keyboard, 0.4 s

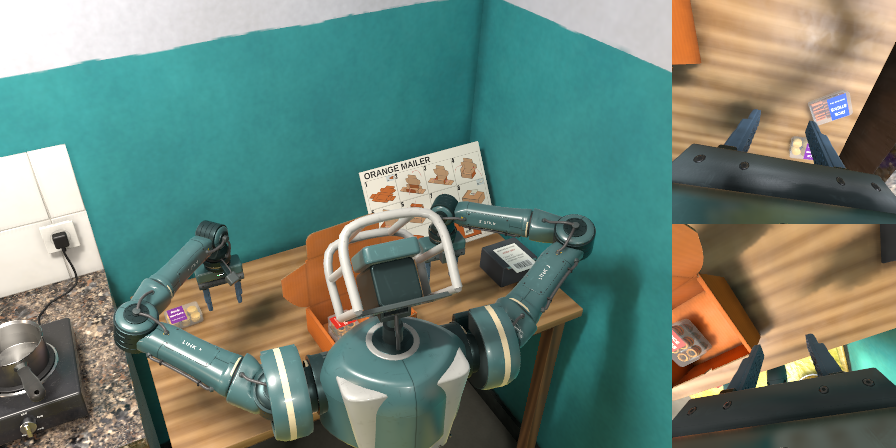R 233 1091 1278, 0 100 0, 96 -1 27, 59. L -317 1092 1200, 1 100 0, -93 1 -36, 64. Base. Camera 1252, -2 58 81, 100 3 0

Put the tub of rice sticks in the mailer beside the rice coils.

L> a30 f18 s9 q32 z6
